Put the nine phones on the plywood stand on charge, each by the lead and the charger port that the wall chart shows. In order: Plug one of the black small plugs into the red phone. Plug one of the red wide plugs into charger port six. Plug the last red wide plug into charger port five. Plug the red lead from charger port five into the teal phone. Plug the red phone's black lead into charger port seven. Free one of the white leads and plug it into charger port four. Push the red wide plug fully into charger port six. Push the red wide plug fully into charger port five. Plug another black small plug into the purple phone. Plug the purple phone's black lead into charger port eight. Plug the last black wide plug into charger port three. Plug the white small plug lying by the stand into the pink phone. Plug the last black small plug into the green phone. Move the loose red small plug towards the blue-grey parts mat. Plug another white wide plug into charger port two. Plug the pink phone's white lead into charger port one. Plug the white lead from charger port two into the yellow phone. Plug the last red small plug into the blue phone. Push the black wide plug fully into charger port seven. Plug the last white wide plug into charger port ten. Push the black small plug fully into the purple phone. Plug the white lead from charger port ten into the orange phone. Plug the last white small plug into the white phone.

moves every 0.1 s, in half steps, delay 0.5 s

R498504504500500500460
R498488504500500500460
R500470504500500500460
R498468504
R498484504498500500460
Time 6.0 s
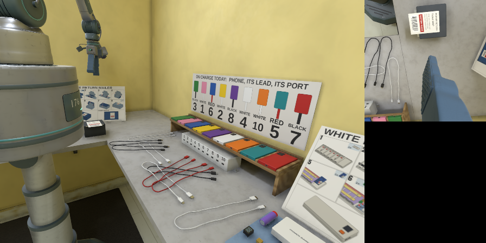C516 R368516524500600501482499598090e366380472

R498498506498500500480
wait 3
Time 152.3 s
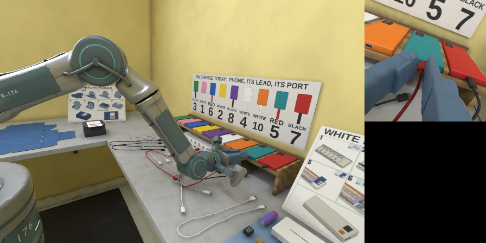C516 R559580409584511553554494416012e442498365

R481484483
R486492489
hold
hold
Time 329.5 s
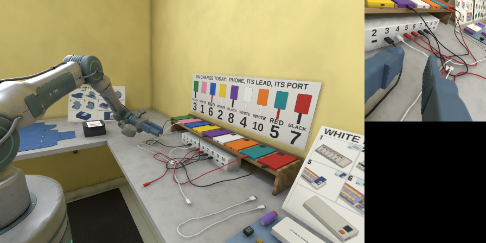C516 R467586469586528457457496410029e401506425

R498496496
hold
R500500498498500502485
R510506498490500508500
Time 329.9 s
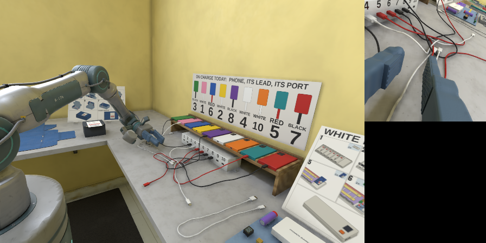C516 R468597462575532442440495420029e406514427

R520512497481500515500
R526516497477500517500
R524516497479500517500
R512518495487500511500
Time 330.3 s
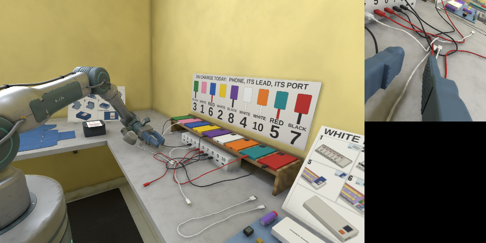C516 R468597462574532441439496421029e407516428

R502518494496500504500
R496518494
R496514496500500498485
R500508498
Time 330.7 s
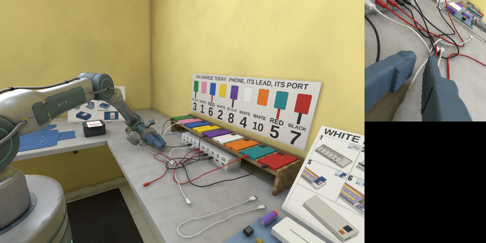C516 R472600462571532437441479422014e410521428

R502508502
R502508502
hold
hold
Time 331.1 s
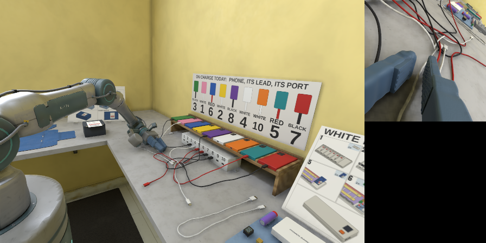C516 R473604462570531436441475423014e411526429

hold
R504482500
R508462502
R514440501
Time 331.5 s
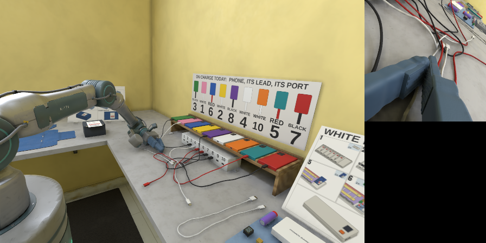C516 R474605462570532436441475423000e412528429

R518428495
R526420489
R531420481
R535422475
R535424473
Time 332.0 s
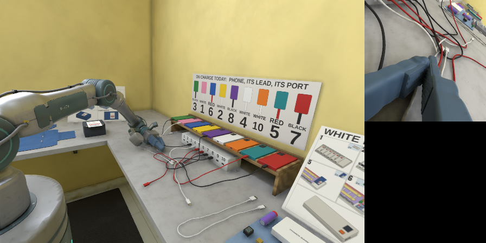C516 R475602463570532436441474423000e412526429

R531426479
R525428485
R514434495
R506444500
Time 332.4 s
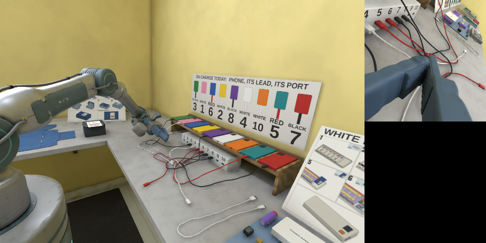C516 R480587461570532436441474423000e414515426

R500466502
hold
hold
hold
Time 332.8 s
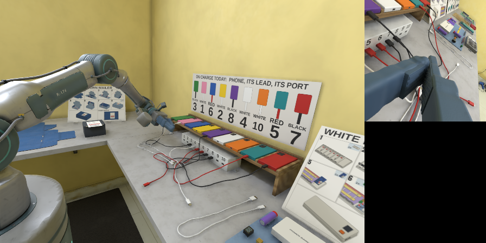C516 R487572457570532436441474423000e417503421

R491506472506510500540
R482514447512520503500
R479516435514528503500
R479516439514532503500
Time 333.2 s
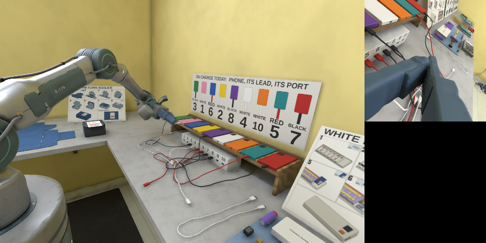C516 R488565458570532436441474423000e417500419

R478518443514536501500
R478518445514538501500
R478516445512538501500
R478514447510536500500
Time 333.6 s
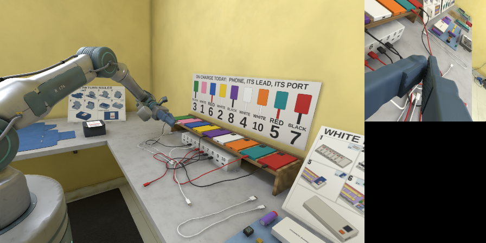C516 R486567453565534433436477427009e418498418

R480514447510536500500
R478514449508538500500
R478514449506540500500
R478514449504538500500
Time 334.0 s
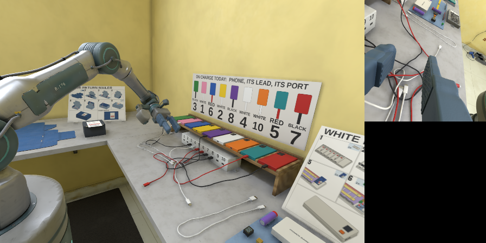C516 R482571441547542423420483442040e422495415

R480514451504538502500
R480512451502538502500
R480512453500538502500
R480512453498538500500
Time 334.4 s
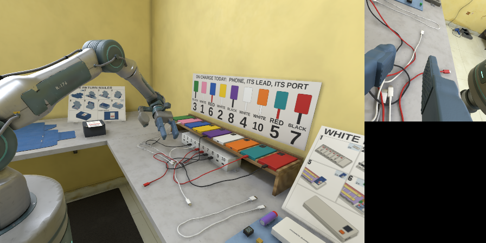C516 R478574431526547416408486464040e427494412

R480512455498538502500
R480512455496538502500
R480510457494538502500
R480512459494538502500
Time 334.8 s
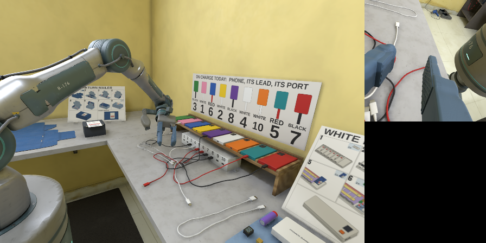C516 R475578421502549413402486490040e434493408

R482512461494536504500
R482516463492536506500
R483520465490536506500
R485526469490536506500
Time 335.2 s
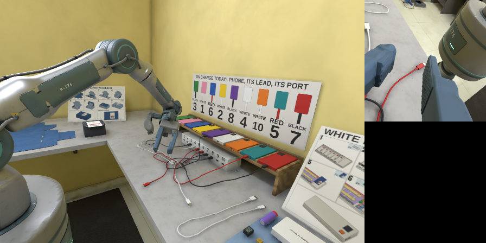C516 R471581412478547415403485517040e441494404

R487530475490536506500
R487534481490534506500
R490540490492530504500
R494542496494522502500
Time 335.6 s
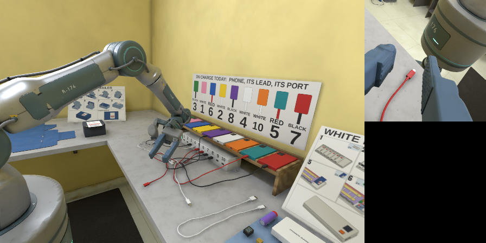C516 R467584404455542421411485542040e449496400

R496528498496512502500
hold
hold
hold
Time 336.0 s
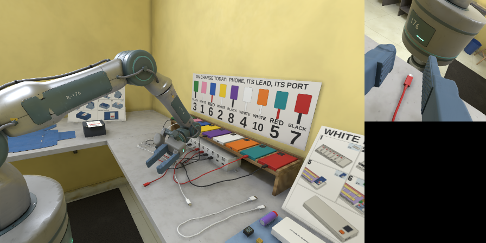C516 R465591399435534432425486565040e457503395

R483514479502498500476
R469530465
R473530469500498500500
R489522487
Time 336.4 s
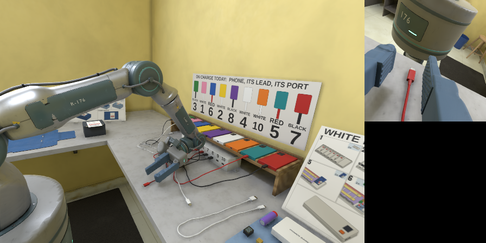C516 R464597399427530438433487573040e461509394

R498514498
R500508498
R498506498
R498506498
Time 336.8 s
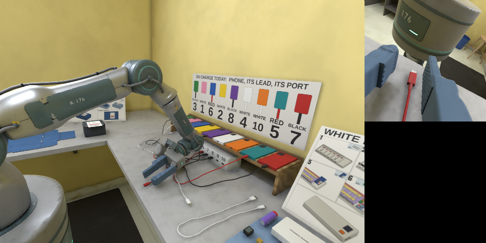C516 R461600396428531438432486572028e461508394

hold
hold
R498504498502500500497
R500506496502500500494
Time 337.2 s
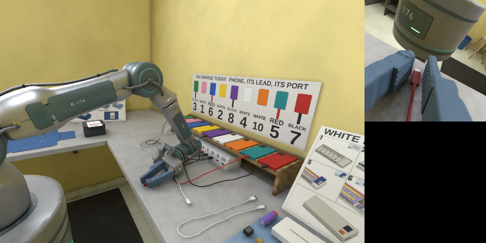C516 R460604394428531437432487572016e462510395

hold
R498506500
R496506502502500500497
hold
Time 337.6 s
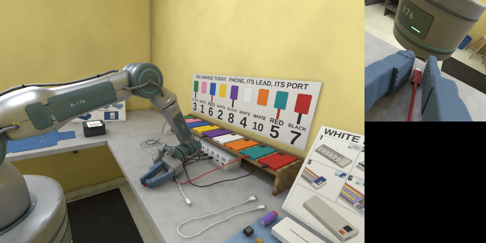C516 R460604394428531437432487572016e462511395

hold
R496504502
R496498502
R496490502
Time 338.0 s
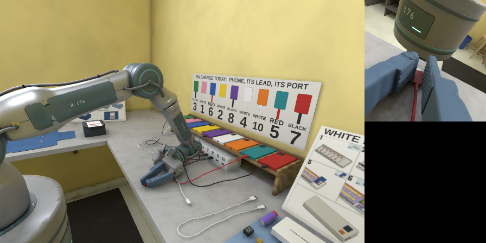C516 R460605393428531437432488572011e462511394

R498480500
R498472498502500500495
R498478496502500500504
R498490498
hold
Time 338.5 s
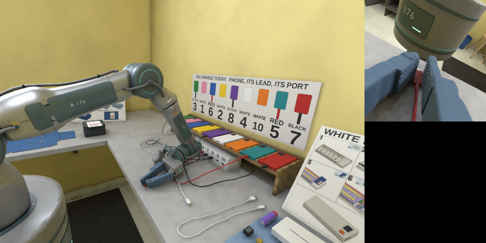C516 R460605394428531437432488572010e462511394

hold
hold
hold
hold
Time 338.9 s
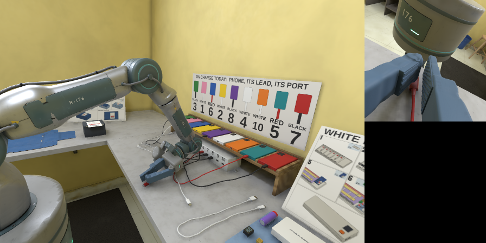C516 R460601394428532438432487572006e461507394

hold
hold
hold
R504494502500500500516
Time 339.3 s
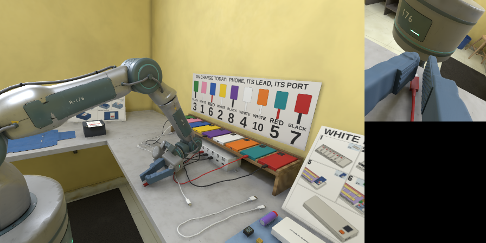C516 R460601394428531438432487572010e461507394

R510490506
R508492506
hold
hold
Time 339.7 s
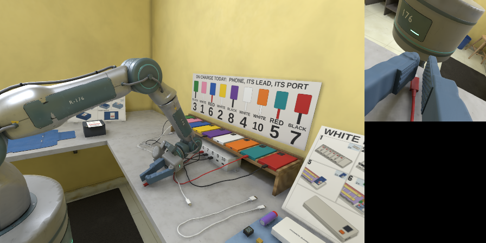C516 R460601394428531438432487572010e461507394

hold
hold
hold
R494502496500488500490
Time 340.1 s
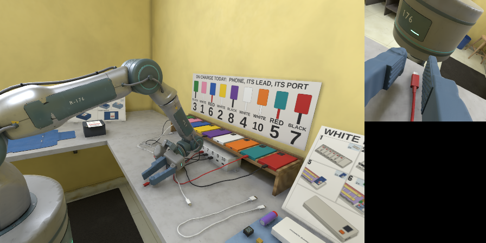C516 R462600395428531438432487572026e461508394

R490508494500480500500
R490514496500482500500
R494516496
R498512498
R500508498
R500506498
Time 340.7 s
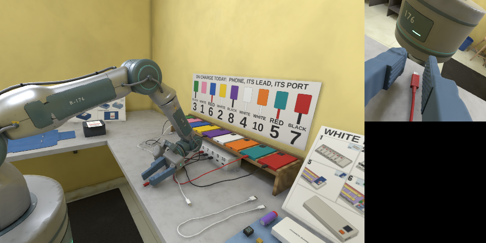C516 R461600395432531434428487568026e461508395

R498506498
R498504498
hold
hold
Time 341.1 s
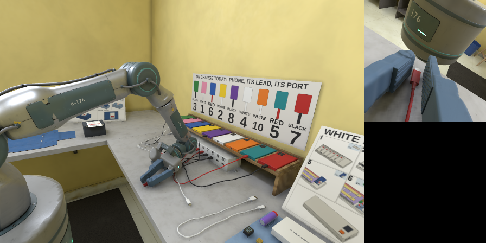C516 R460604395435531430425487564016e459510397

R498506498502502500497
R498506498502502500494
hold
R498506500502500500500
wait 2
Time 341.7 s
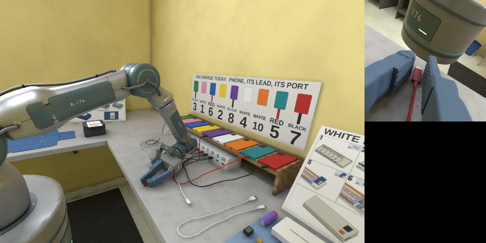C516 R460604395435531430425487564016e459511398

R496498500
R496490500
R498480500
R498472498
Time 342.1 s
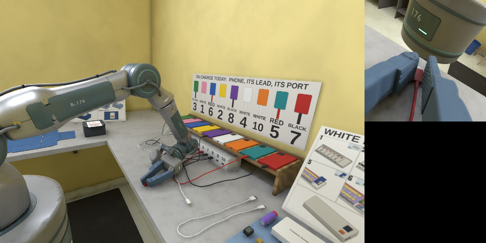C516 R461605394435531431425488565011e460511397

R498480496
R498490498
hold
hold
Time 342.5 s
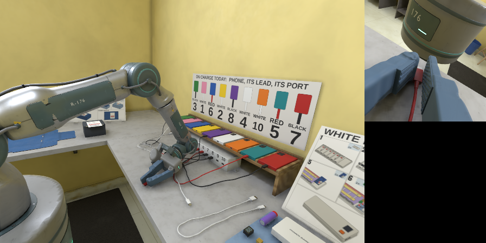C516 R461604395435531431425487565010e459511397

R501494486500488500497
R501490474500476500497
R506490464500468500500
R510494458500466500497
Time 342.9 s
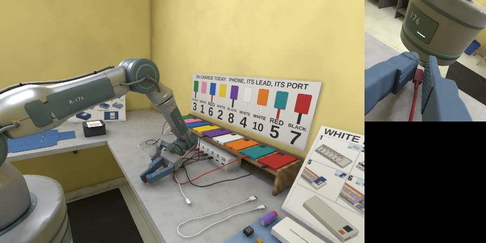C516 R461601394435531431425487565010e459508397

R516494453500464500500
R520494449500462500500
R524496445502462500500
R528498443502464500500
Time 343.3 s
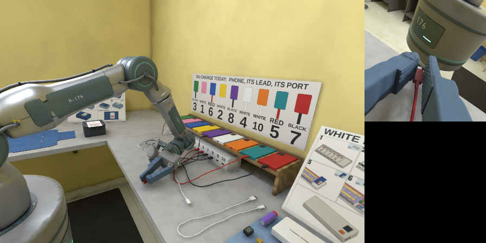C516 R461600391443531424418487556010e457506398

R533498439500466500500
R535498437500466500500
R539498436500464500500
R543496436502464498500
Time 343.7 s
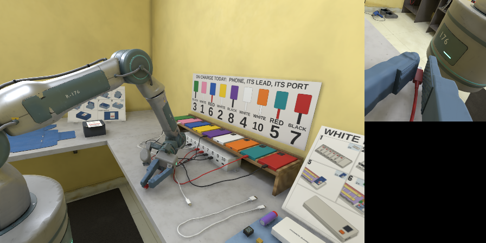C516 R465599382464531412407487534010e453501399

R547496434502468498500
R547498434500470500500
R547500434500472500500
R547498436500474500500
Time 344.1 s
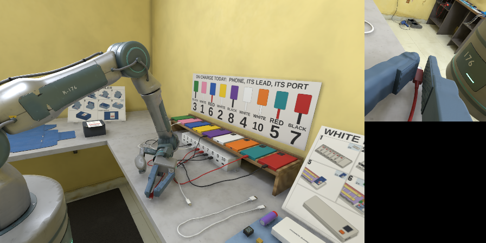C516 R472599369486531406402486510010e451496397

R545496436500478500500
R543498438500482498500
R538498444502486498500
R534498453502490500500
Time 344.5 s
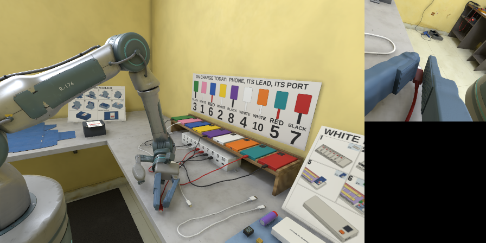C516 R482599356507531405402486488010e452491393

R519498471500494500500
R507498488
hold
hold
